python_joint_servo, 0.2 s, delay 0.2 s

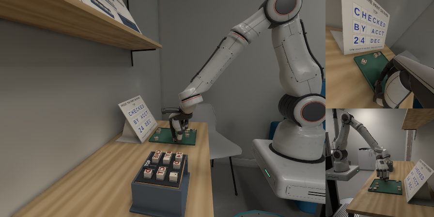R joints -2 13 128 -78 47 107, 551 -106 14, 3 -5 -100, 43 -90 6, 3, tips 24 48 155, 26 83 157, 9 61 98, -14 57 87, -30 57 78. Torso joints 440. Base. Camera 418 679 379, 24 -94 -24, -97 -24 -3
arm.servo_j([-0.040, 0.235, 2.238, -1.359, 0.820, 1.873])
arm.gripper.move(0.003)
arm.move_thumb(0.024, 0.048, 0.155)
arm.move_index(0.026, 0.083, 0.157)
arm.move_middle(0.009, 0.061, 0.098)
arm.move_ring(-0.014, 0.057, 0.087)
arm.move_little(-0.030, 0.057, 0.078)
torso.move(0.440)
base.move(0.000, 0.000, 0.000)

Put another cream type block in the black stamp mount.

arm.servo_j([-0.044, 0.214, 2.237, -1.343, 0.828, 1.847])
arm.gripper.move(0.000)
arm.move_thumb(0.025, 0.056, 0.152)
arm.move_index(0.027, 0.077, 0.154)
arm.move_middle(0.009, 0.062, 0.092)
arm.move_ring(-0.014, 0.058, 0.082)
arm.move_little(-0.030, 0.058, 0.073)
